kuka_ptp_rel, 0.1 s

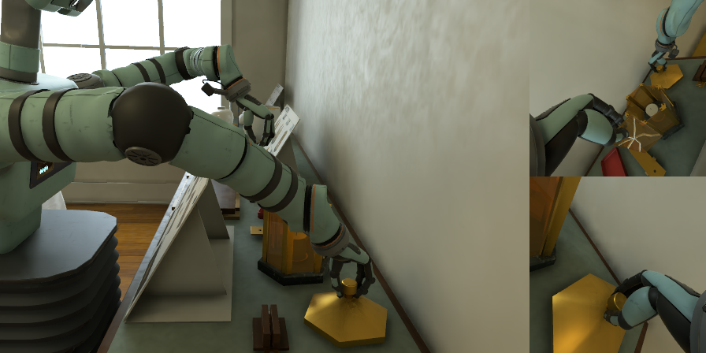R joints 106 44 -118 72 91 -28 57, 681 -157 63, 0 1 -100, 97 26 0, 17, tips 13 25 104, 18 55 105, 3 54 104. L joints 106 68 -74 117 100 -84 86, 520 116 272, 0 0 -100, -96 28 0, 0, tips 12 -34 104, 18 -46 105, 3 -46 105. Torso joints 187. Base. Camera 485 -775 469, 6 95 -29, 100 -5 3

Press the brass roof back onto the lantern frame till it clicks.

R: PTP_REL {A1 2.11, A2 0.39, A3 -1.03, A4 0.88, A5 2.29, A6 -0.39, A7 -0.78}
R: GRIP(1.6)
L: PTP_REL {A1 -1.75, A2 2.67, A3 1.29, A4 0.12, A5 0.91, A6 2.18, A7 -5.72}
